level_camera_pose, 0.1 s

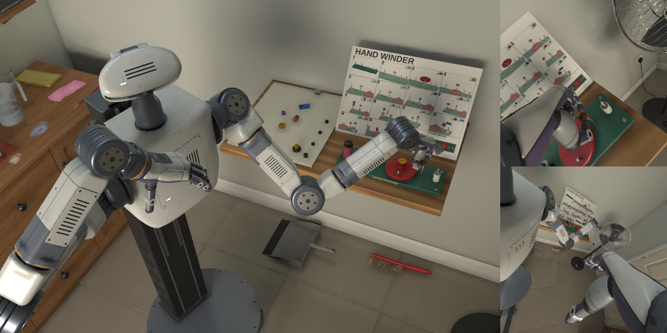R -219 729 678, -1 100 0, 83 0 56, 96, tips 15 -12 123, 21 106 124, 4 106 125, -13 107 122, -28 104 102. L 440 1120 1106, 9 100 -3, -69 4 -73, 7, tips 18 -31 107, 19 -61 108, 6 -45 63, -10 -43 56, -22 -42 51. Base. Camera 1186, -6 70 71, 100 9 0
R445682419499600500583500556096t500500500i500500500m500500500r500500500l500500500 L610780526509600497431504427007t500500500i500500500m500500500r500500500l500500500 B500500500

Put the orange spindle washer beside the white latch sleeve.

R445682420 L611780526509600496430504429003t500499498i500503498m500500501l501500501
